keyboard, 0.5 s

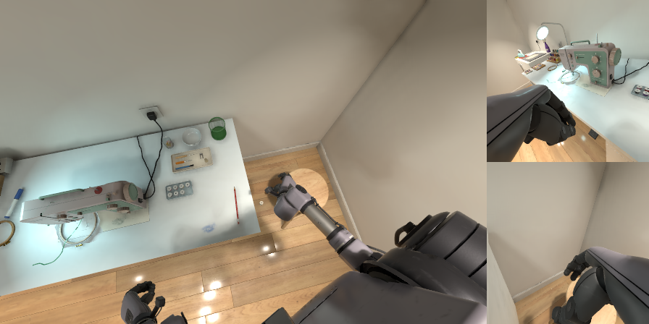R 153 926 257, -31 91 28, 67 0 74, 56, tips 15 11 124, 24 82 126, 5 82 125, -11 40 66, -27 38 59. L -306 782 -136, 7 95 31, 98 0 -22, 0, tips 15 -42 124, 21 -53 125, 5 -50 125, -12 -41 61, -27 -39 55. Base. Head -35 69. Camera 1729, 0 93 36, 100 0 0

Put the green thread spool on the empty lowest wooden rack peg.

R> f5 x21 thumb 1 13 -2 index 0 -6 -1 middle 0 -5 -1 ring 0 -1 -2 little 0 0 -2 L> f5
